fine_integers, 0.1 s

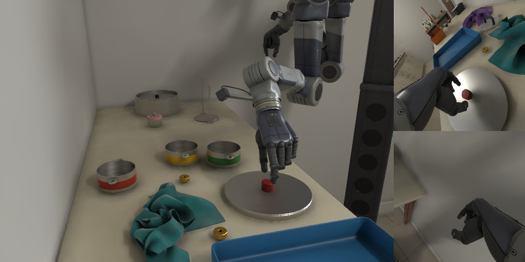R 354 -250 223, 4 -2 -100, 91 -42 4, 17, tips 15 25 124, 15 70 126, 6 43 74, -10 40 66, -21 39 59. L 52 577 60, -3 3 -100, 65 -76 -4, 27, tips 15 -18 124, 15 -76 125, 7 -43 74, -10 -40 66, -22 -38 59. Base. Camera -169 1228 404, 50 -80 -34, -85 -53 -3
35373,-25016,22319,26190,16726,312,1668,1487,2454,12432,1492,6952,12566,582,4291,7409,-952,4015,6580,-2120,3859,5915,5153,57738,6015,-29139,-10814,255,2704,1492,-1756,12403,1546,-7597,12534,652,-4323,7400,-978,-4025,6581,-2161,-3850,5904,0,0,0

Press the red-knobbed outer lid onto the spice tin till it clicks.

35370,-25035,22322,26189,16725,313,1662,1496,2462,12433,1471,6922,12559,567,4305,7435,-956,4006,6532,-2110,3881,5872,5183,57686,5962,-29143,-10811,258,2719,1560,-1734,12386,1545,-7637,12526,652,-4324,7411,-981,-4016,6582,-2127,-3844,5892,0,13,1
